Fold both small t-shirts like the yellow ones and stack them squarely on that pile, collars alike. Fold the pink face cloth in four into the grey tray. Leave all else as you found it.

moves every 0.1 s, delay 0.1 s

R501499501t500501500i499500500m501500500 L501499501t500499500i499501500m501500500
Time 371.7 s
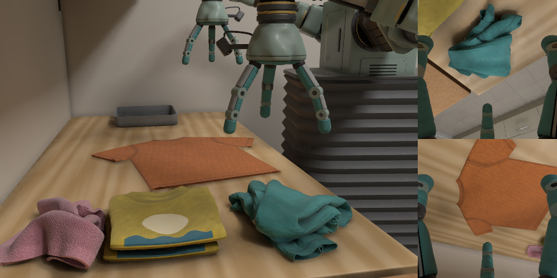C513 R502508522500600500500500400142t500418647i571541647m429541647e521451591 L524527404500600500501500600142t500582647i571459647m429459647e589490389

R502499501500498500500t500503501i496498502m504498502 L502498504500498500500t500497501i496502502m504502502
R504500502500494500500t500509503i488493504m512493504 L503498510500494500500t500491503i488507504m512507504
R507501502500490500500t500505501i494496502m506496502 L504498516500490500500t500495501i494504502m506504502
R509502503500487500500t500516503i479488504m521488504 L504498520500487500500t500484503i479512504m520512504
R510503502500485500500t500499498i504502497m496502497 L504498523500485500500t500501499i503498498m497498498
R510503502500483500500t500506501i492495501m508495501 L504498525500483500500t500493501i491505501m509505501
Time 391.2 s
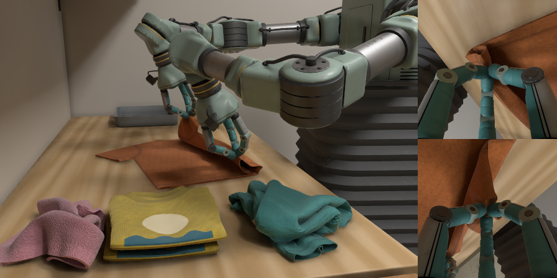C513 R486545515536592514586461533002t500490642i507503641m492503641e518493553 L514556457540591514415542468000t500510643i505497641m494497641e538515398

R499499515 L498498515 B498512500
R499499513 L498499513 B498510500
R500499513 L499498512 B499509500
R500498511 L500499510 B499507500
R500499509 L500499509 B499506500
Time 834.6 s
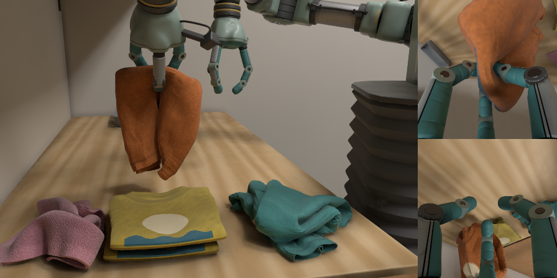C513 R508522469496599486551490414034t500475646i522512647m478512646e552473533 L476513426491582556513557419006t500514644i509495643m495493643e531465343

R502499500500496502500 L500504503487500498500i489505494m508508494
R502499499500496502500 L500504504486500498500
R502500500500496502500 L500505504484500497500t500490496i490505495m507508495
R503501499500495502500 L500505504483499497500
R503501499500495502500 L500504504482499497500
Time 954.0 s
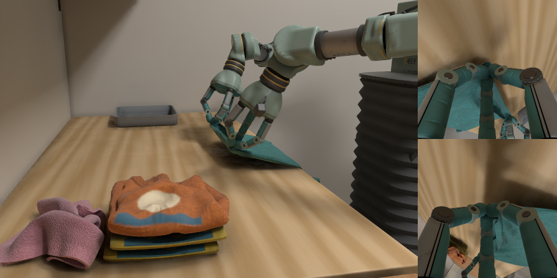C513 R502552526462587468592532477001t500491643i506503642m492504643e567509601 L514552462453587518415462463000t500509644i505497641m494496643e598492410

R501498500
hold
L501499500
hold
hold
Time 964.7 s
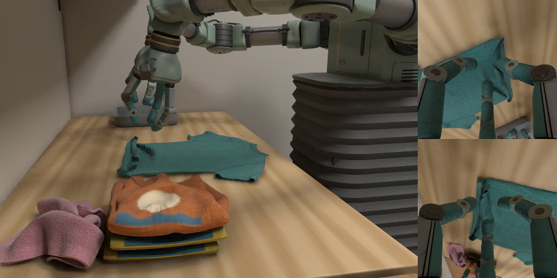C513 R454536524478596482596518480032t500476647i521512646m479512647e512494588 L467536450474596509409479465032t500524647i521488647m479488647e543476409

B501499472
L501499501 B502498454
B502498447
B503498450
B502498463
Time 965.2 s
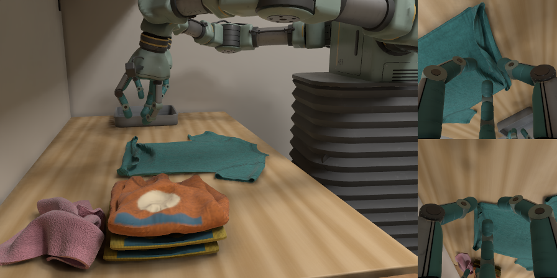C513 R455537546476596485593518468032t500476647i521512646m479512647e520494600 L459536471476596512405479477032t500524647i521488647m479488647e531476418

B501499482
hold
hold
hold
hold
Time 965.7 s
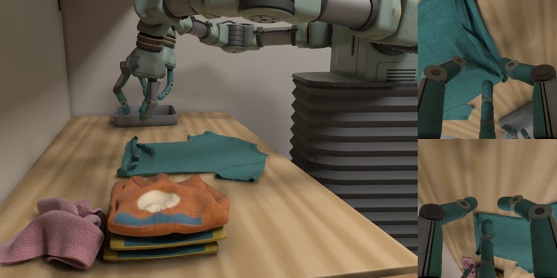C513 R457536554476596486591518464032t500476647i521512646m479512647e525494607 L457536479476596513404479482032t500524647i521488647m479488647e525476425

hold
hold
R502498500
hold
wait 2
R511499492500503499500t500498500i501501500m499501500 L504499502t500502500i502499500m498499500
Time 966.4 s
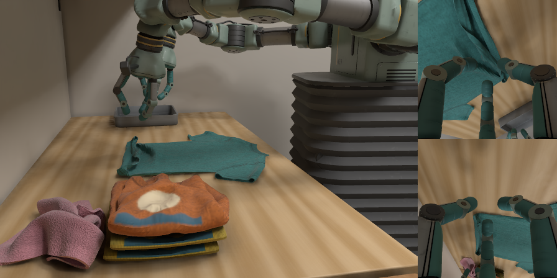C513 R457536554476596486591518464032t500476647i521512646m479512647e525494607 L457536479476596513404479482032t500524647i521488647m479488647e525476425

R520499484500507498500t500497500i503501500m497501500 L507499504499500499500t500503500i503498500m497498500
R529500476499510497500t500497500 L509499506t500503500
R531500474499511497500t500496500i503502500m497502500 L510499506498500499500t500503500i503498500m497498500
R532501473499511497500 L510500507t500503500i503499500
R533501473499512497500t500496500i503502500m497502500 L510500507498500499500t500504500i503498500m497498500
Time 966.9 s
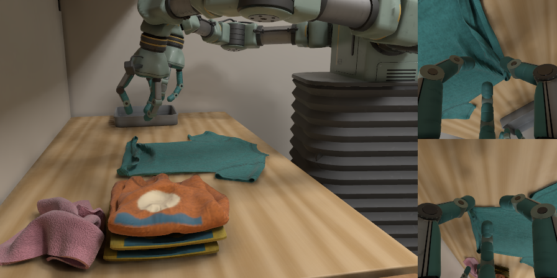C513 R466537546477597488587515454040t500472647i524514646m476514647e525492606 L459537481477597512404480482040t500528647i524486647m476486647e525475425

R534502471499513496500 L511501507498500499500i503499500m497498500
R536502470499514496500t500497500i504502500m496502500 L511501508498500499500t500503500i503498500m497498500
R537504468499515495500t500497500 L512501508498500499500t500503500i504498500m497498500
R538504468499516495500t500496500i504502500m496502500 L512501509498500498500t500503500m497498500
R538505468499517495500t500496500i503502500m497502500 L512502509497499498500t500505500i504498500m496498500
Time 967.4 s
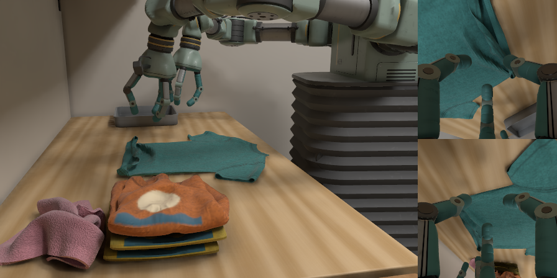C513 R480538534480597491577510437049t500467647i528516646m472516647e523488603 L464537484479597509403481482050t500533647i529483647m472483647e524474426

R539506467499518494500t500497500i503502500m497502500 L512503509497499498500
R538508467499519494500t500496500i504502500m496502500 L512504508497500498500t500505500i505497500m495497500
R538509468498520494500 L511504507497500498500i503498500m497498500
R536510469498521494500t500495500i505503500m495503500 L510504507497500498500t500506500i506497500m494497500
R535510470498521494500i503502500m497502500 L510504508497500498500t500503500i503498500m497499500
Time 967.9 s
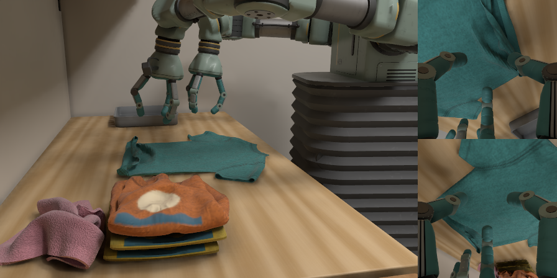C513 R495542519485599493558503418061t500461647i533519646m467519647e520483593 L468539487482598505403483483063t500539647i534480647m466480647e523474429

R531511472499521494500t500495500i505503500m495503500 L509504507497500498500t500506500i506497500m494497500
R529512474499521494500i503502500m497502500 L508505506497500498500t500503500i503498500m497498500
R525512477499521494500t500494500i505503500m495503500 L507505505497500498500t500507500i506496500m494496500
R523512480498521494500t500496500i503502500m497502500 L506505504497500498500t500503500i503498500m497498500
R519512483498520494500t500494500i505503500m495503500 L504505503497499498500t500507500i506497500m494497500
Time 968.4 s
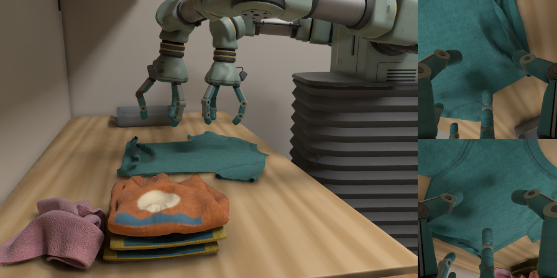C513 R507547508492600495530498405074t500454647i539523646m461523647e518481581 L471542489484599501403485483078t500547647i541476647m460477647e522474432

R516512485498519495500t500497500 L503505502t500503500i503498500m497498500
R512512487500516496500t500497500i504502500m496502500 L502505502498500499500t500508500i507496500m493496500
R510512489501513497500t500498500 L502505501t500504500i503498500m496498500
R508512491501510498500t500498500i502501500m498501500 L501505501t500508500i507496500m493496500
R508513493502508498500t500498500 L501505500t500504500i504498500m496498500
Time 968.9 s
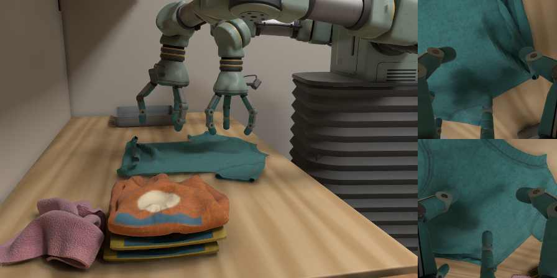C513 R513553502497600496506496400085t500450647i544525646m456525647e517481574 L472545489486599498402486484093t500555647i547473647m453473647e521474435

R507513494502506499500m499501500e499513490 L501505501t500507500i507496500m493496500
R506513494502506499500i501501500m499501500e500512489 L501505501t500503500i503498499m497498499
R505512495501505499500t500499500 L501505501t500506500i506497499m494497499
R504513496501505499500i501501500m499501500 L502505501t500503500i503499500m498499500
R503510497501505499500 L501503500t500506500i506497500m495497500
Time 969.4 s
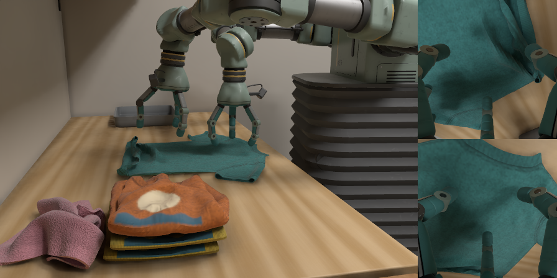C513 R515559499499600498496498400088t500448647i545526646m455526647e517485569 L472548489486599498402486484110t500563647i554469646m446469647e521476435

R502510498502505500500i501500500 L501502500
L501503500
R501503501501502500500 Li501499500
R501500501
hold
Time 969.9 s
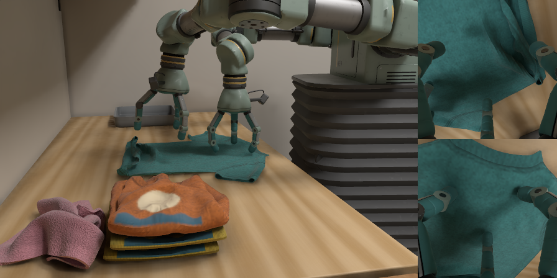C513 R516563498500600500491500400089t500447647i545526646m455527647e517487566 L472549489486599498402486484119t500568647i559466647m442466647e521478435

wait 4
R500499501
hold
hold
hold
R501499501
R501500501
R501502501
R501503501
R501503501
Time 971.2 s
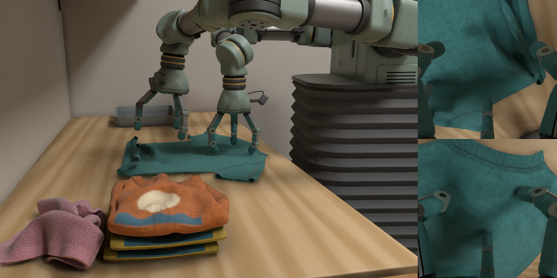C513 R515563498500600500491500400089t500447647i546526646m455527647e517487566 L472549489486599498402486484119t500568647i559466647m442466647e521478435

R501503501
R501503501
R501503500
R501503500
R501504500
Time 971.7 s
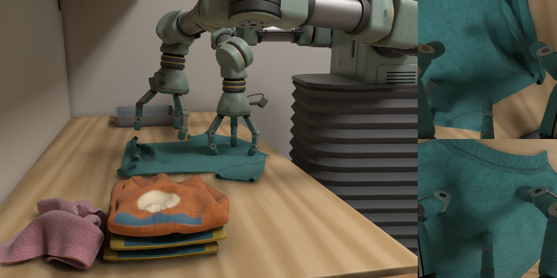C513 R515565498500600500491500400089t500447647i546526646m455527647e517489566 L472549489486599498402486484119t500568647i559466647m442466647e521478435

R501505501m499500500
R501499501
Ri500501501
hold
Ri500501500
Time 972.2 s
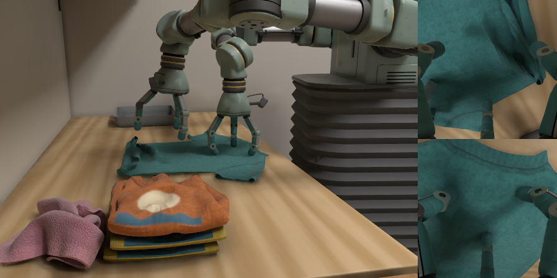C513 R515565498500600500491500400089t500447647i546526647m454526646e517489566 L472549489486599498402486484119t500568647i559466647m442466647e521478435

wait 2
Ri501501500
R501500501
R502501501m499501500
R505502501
R508502502
R511502503i501501501
R512502503
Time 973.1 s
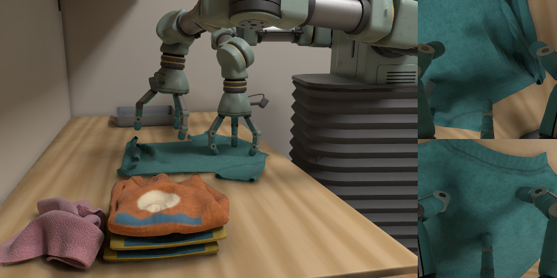C513 R516565498500600500491500400090t500447647i545527646m453527646e517489566 L472549489486599498402486484119t500568647i559466647m442466647e521478435

R513502503
R513502503m502499501
R513502503i503499501
R512503504i504499501
R512503504t500499500i504499500m503499500
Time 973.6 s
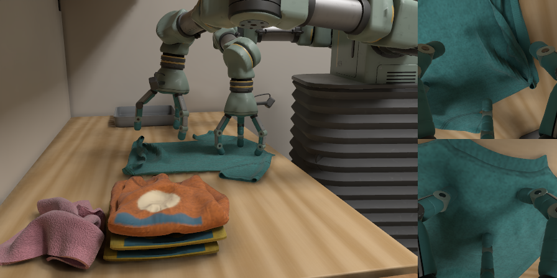C513 R521565499500600500491499400091t500447647i544528647m452527647e517488567 L472549489486599498402486484119t500568647i559466647m442466647e521478435

R512502504
R513502504i504498500m503499500
R512502503i504498500m503499500
R509502503
hold
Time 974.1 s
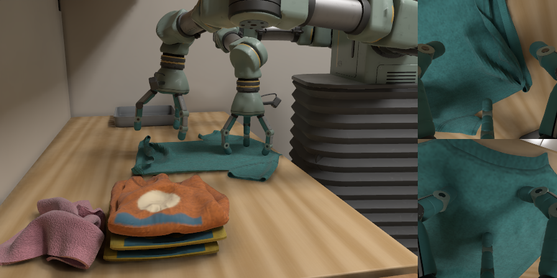C513 R525565500500600500491500400091t500447647i546527647m453527647e517487567 L472549489486599498402486484119t500568647i559466647m442466647e521478435

hold
Rm503499501
hold
Ri501499501
hold
Rm503498500
L503502501
Rt500501500i500499500m502498500 L506508502500500501500
L508513502
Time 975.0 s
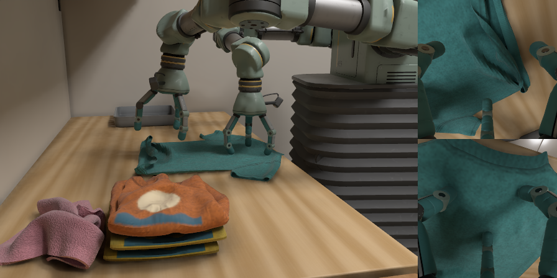C513 R526565500500600499491499400090t500447647i547526647m455526647e517487567 L472549489486599498402486484119t500568647i559466647m442466647e521478435

L508515502500500502500
Rm501499500 L506514502499500502500
L505514502499500502500
L504513502499500502500
Ri499500500 L504512501
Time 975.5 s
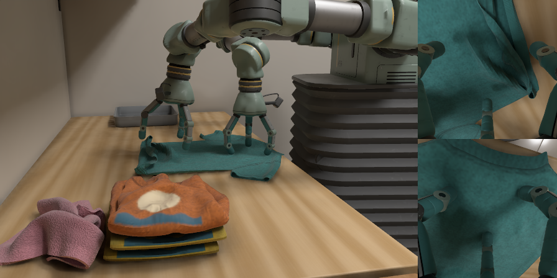C513 R526565500500600500491500400090t500447647i547526647m455526647e517487567 L475556490484599497403483484119t500568647i559466647m442466647e521481434

L503510501500499502500
Rm501499500 L501509501500499502500
L500508501500500502500
L498508500499500502500
L495506499
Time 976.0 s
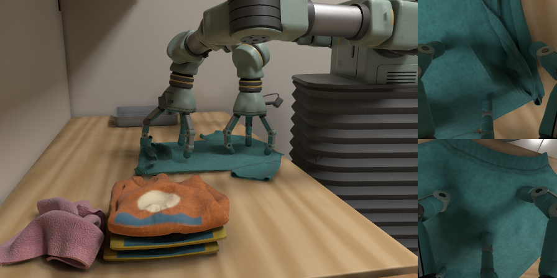C513 R526565500500600500491500400090t500447647i546527646m454526646e517487567 L475561490481598497403481483119t500568647i559466647m442466647e521484434

L492505499499500502500
L490502498500500502500
R502502501 L489501498500500502500
Rm501499501 L487499498500500502500
L484498498499500503500
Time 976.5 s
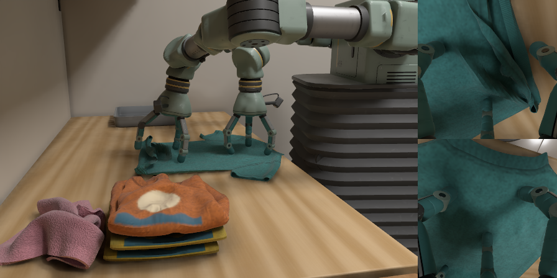C513 R526565500500600500491500400090t500447647i546527646m454526646e517487567 L471563489479598496404478483119t500568647i559466647m442466647e520486434

Rt500499500 L482498497499500503500
L480498496499500503500
Rm501500500 L480498496500500503500
Ri500499501 L479498496500500503500
L480498496500500503500
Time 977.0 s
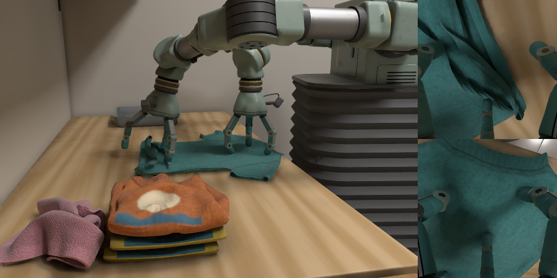C513 R526565500499600500491500400090t500447647i546527646m454526647e517487567 L463562488475597495405475484120t500568647i559466647m442466647e519487437

L480498496499500503500
L481498497499500503500m499500500
L480498497499500503500
L480498496499500503500m500502500
Rt500501500 L479498496499500503500
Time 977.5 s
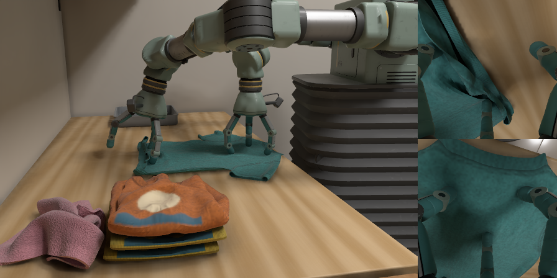C513 R526565500500600500491500400090t500447647i546526647m454526647e517487567 L454562487472596495406471484122t500568647i559466647m440464646e519488440

L480499496499500503500
L481499496
L484498497500500503500
L486497497
L488497498499500503500
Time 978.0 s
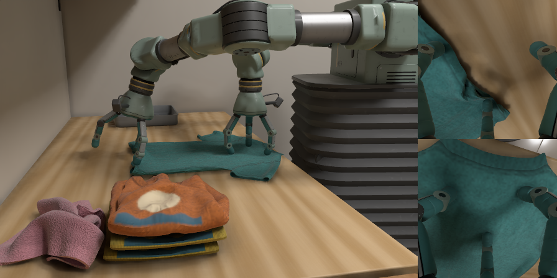C513 R526565500500600499491499400090t500447647i546526647m454526647e517487567 L445562485469595495407468484121t500568647i559466647m440466646e518490445

L490497499m501501501
L492496499
Rm502500500 L494493499m502501501
L496489499m501500500
Ri501499500 L496484499500499501500
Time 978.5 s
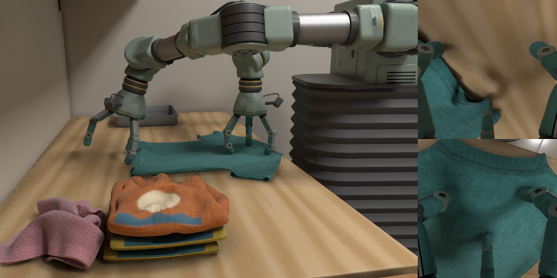C513 R526565500500600499491499400090t500447647i546526647m454526646e517487567 L441561484467594494407466485120t500568647i559466647m441467647e517491447

L497482500
L498480500m499500500
Rt500499500 L500484500500500500500
Rm501500501
hold
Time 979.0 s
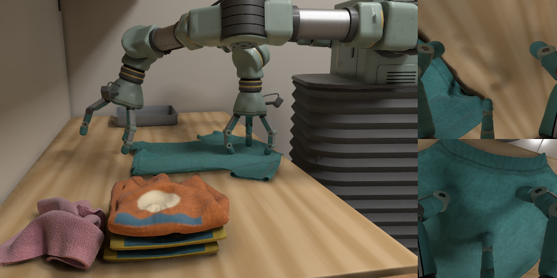C513 R526565500500600500491500400090t500447647i546526647m454527646e517487567 L439554484466594494407466484120t500568647i559466647m441466647e517487448

hold
L502498501t500499500
Rt500500501 L503498503500502500500t500497501i496503501m503502501
Rt500501500 L504498505499504499500t500489501i486508502m513507502
Rm501500500 L504497507499506499500t500497500i497502500m503501500
L505497508499506499500t500499499i498501499m501500499
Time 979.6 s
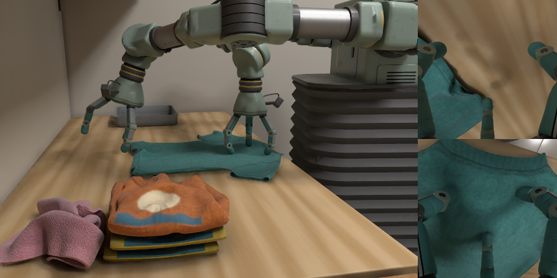C513 R526565500500600500490500400090t500447647i546526647m454526647e517487567 L440553484466594494407466486112t500564648i555468648m444468648e517486448

L505497509499507499500t500501499m499499498
L506497509499507499500i498501499m501501499
Rt500499500 L506496510498508498500t500496500m503502500
Ri501500500 L507496510498508498500t500495500i494503500m505503500
L507496511498509498500t500486500i483510500m517510500
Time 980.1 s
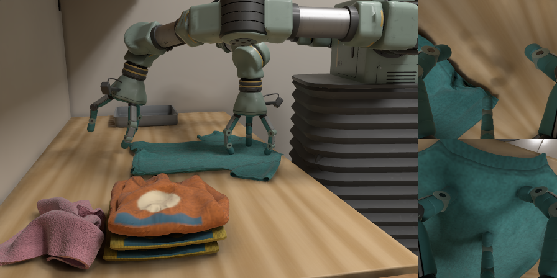C513 R526565500500600500491500400090t500447647i546526647m454526647e517487567 L441553488468595496406467496105t500561647i552470646m448470647e517485449

L507496511499509498500t500495500i495503500m504502500
Ri500500501 L507496512498510498500t500499500i498501500m503502500
L508495513498510498500t500499500i499501500m502501500
L508495514498511498500t500503500i496502500
L509495514498512498500t500493500i485509498m514508498
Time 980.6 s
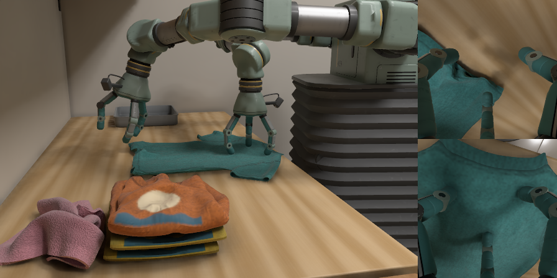C513 R526565500500600500491500400090t500447647i546527647m454527647e517487567 L444551493470595498405471511084t500553647i542476647m457476647e517484451

L509496515498512498500t500494500i496502500m504502500
L509496514498512498500t500488500i496502500m504503500
Ri501499500 L508496514498511498500t500495500i498501500m502501500
L508495513498511498500t500493499i488507498m512507498
L508496513498510497500t500497500i498501500m503501500
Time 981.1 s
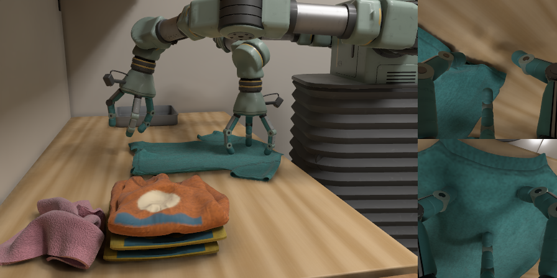C513 R526565500500600500491500400090t500447647i546527647m454527647e517487567 L447550499473596500407474527066t500544647i534480646m465480647e517483453

L507496513498510498500t500491500i497502501m504502501
L507496512498510498500t500496500i497502500m504502500
L507496511499509498500t500489497i485508495m515509495
L507496510499508498500t500495500i497502500m503502500
L506496510499508498500i499501501m501501501
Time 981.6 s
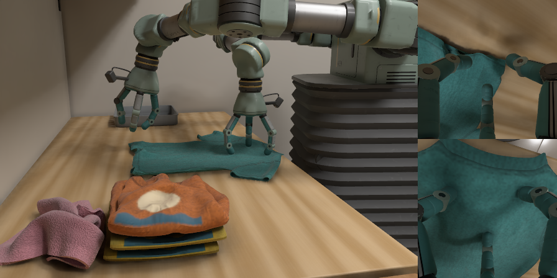C513 R526565500500600500491500400090t500447647i546527647m454527647e517487567 L450549504476597501412478541045t500535646i525486645m475486646e517481457

Rt500500501 L505496509499507499500t500498502
L505497508499507499500t500496500i499501501m501501501
L505497507499506499500t500495500
L505498507499506499500t500495499i495502499m505503499
Rt500500499 L504498505t500488496i485508494m515509493
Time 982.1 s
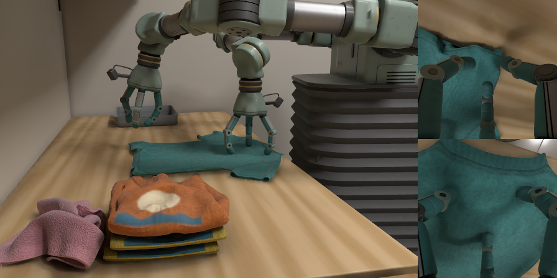C513 R526565500500600500491500400090t500447647i546527647m454527647e517487567 L452548507478598502416480550037t500528647i523487646m477487647e517481459

Lt500496499i495502499m505503498
Lt500502501i504498502m496498502
hold
Li506497502
hold
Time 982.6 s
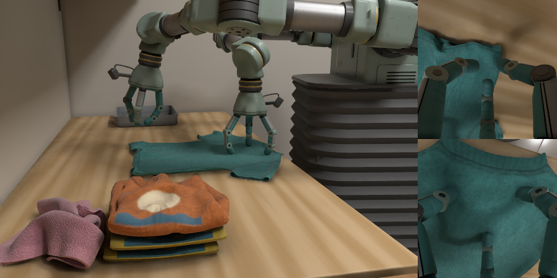C513 R526565500500600500491500400090t500447646i546527646m454527647e517487567 L453548509479598502417481553030t500524646i519489646m481489646e517480460

L500501501m499499500
L498505502501500499500
L497510503501499499500
L495514504502499499500
L495518504503499499500
